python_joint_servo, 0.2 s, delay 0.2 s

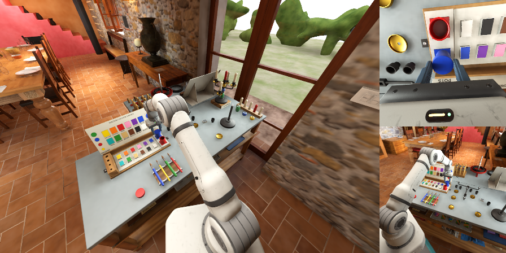R joints -24 56 67 -1 58 -5, 687 278 84, 1 -1 -100, -49 87 -1, 46. Torso joints 448. Base. Camera 6 138 745, 72 -11 -68, -15 -99 0
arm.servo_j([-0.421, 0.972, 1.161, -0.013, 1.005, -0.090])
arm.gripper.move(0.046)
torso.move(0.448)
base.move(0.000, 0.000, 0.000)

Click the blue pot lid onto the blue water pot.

arm.servo_j([-0.421, 0.983, 1.159, -0.013, 0.997, -0.090])
arm.gripper.move(0.036)
